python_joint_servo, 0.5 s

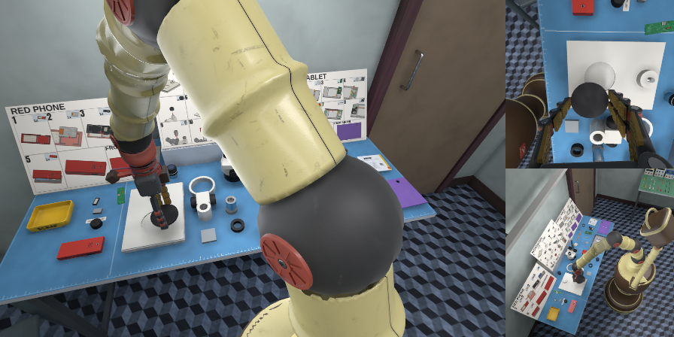R joints -38 23 16 103 0 39 119, 464 341 85, -1 -1 -100, 99 17 -1, 78. Torso joints 181. Base. Camera -13 137 695, 72 -9 -69, -11 -99 1
arm.servo_j([-0.668, 0.409, 0.271, 1.795, -0.007, 0.676, 2.073])
arm.gripper.move(0.078)
torso.move(0.181)
base.move(0.000, 0.000, 0.000)

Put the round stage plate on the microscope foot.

arm.servo_j([-0.702, 0.512, 0.268, 1.688, 0.007, 0.666, 2.330])
arm.gripper.move(0.070)
